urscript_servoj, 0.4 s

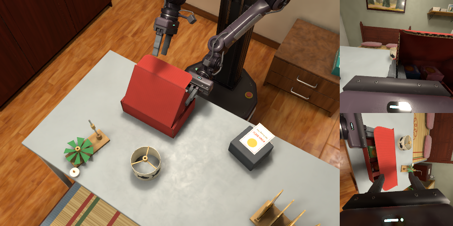R joints 24 41 -67 120 5 -69 -25, 466 -61 266, 68 11 -73, 73 4 69, 68. L joints -6 -4 -28 58 34 30 13, 516 86 118, 100 3 -6, 3 -100 -1, 2. Torso joints 928. Base. Camera 1103 429 1205, -41 -29 -87, -55 83 -2
servoj([0.4104, 0.7227, -1.1700, 2.0904, 0.0942, -1.1998, -0.4335]) # right
rq_move(97) # right
servoj([-0.1052, -0.0754, -0.4910, 1.0204, 0.6020, 0.5229, 0.2232]) # left
rq_move(250) # left
set_torso([0.928])
set_base([0.000, 0.000, 0.0000])

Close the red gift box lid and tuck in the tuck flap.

servoj([0.1566, 0.3349, -0.6112, 1.9337, -0.3944, -1.4052, -0.5250]) # right
servoj([-0.1041, -0.0773, -0.4902, 1.0178, 0.6032, 0.5252, 0.2231]) # left
rq_move(255) # left
set_base([0.000, 0.000, -0.0002])
